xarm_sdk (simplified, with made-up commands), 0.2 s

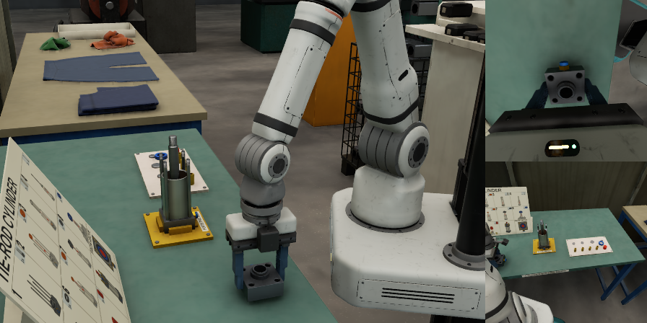R 301 268 29, 0 1 -100, -91 -43 0, 65. Base. Camera 229 1040 573, 12 -91 -39, -99 -14 1
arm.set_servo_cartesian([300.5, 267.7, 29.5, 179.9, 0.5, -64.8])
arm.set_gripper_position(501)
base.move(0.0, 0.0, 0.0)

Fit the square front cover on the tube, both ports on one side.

arm.set_servo_cartesian([305.7, 262.9, 58.3, 179.9, 0.4, -69.8])
arm.set_gripper_position(416)
